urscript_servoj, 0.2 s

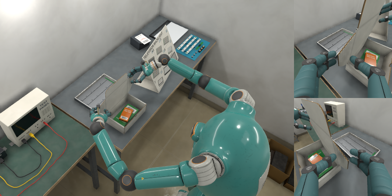R joints 62 41 -17 75 80 -60 56, 693 -151 184, 53 68 -51, 79 -61 0, 33, tips 0 -25 146, 12 25 146, -12 25 146. L joints 65 49 -34 73 95 -48 52, 694 150 159, 52 -69 -51, -80 -60 0, 33, tips 0 26 145, 12 -24 146, -12 -24 146. Torso joints 455. Base. Camera 47 828 1386, 30 -57 -76, -83 -56 9
servoj([1.0853, 0.7198, -0.2949, 1.3086, 1.4009, -1.0434, 0.9834]) # right
rq_move(188) # right
set_thumb([0.000, -0.025, 0.146]) # right
set_index([0.012, 0.025, 0.146]) # right
set_middle([-0.012, 0.025, 0.146]) # right
servoj([1.1420, 0.8518, -0.5848, 1.2658, 1.6615, -0.8372, 0.9055]) # left
rq_move(188) # left
set_thumb([0.000, 0.026, 0.145]) # left
set_index([0.012, -0.024, 0.146]) # left
set_middle([-0.012, -0.024, 0.146]) # left
set_torso([0.455])
set_base([0.000, 0.000, 0.0000])

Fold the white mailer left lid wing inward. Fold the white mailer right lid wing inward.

servoj([1.0595, 0.6985, -0.2978, 1.2901, 1.3988, -1.0174, 0.9467]) # right
rq_move(203) # right
set_thumb([0.000, -0.021, 0.146]) # right
set_index([0.012, 0.021, 0.146]) # right
set_middle([-0.012, 0.020, 0.146]) # right
servoj([1.1449, 0.8481, -0.5897, 1.2723, 1.6508, -0.8312, 0.9200]) # left
rq_move(199) # left
set_thumb([0.000, 0.022, 0.145]) # left
set_index([0.012, -0.021, 0.146]) # left
set_middle([-0.012, -0.021, 0.146]) # left
set_base([0.000, 0.000, -0.0003])
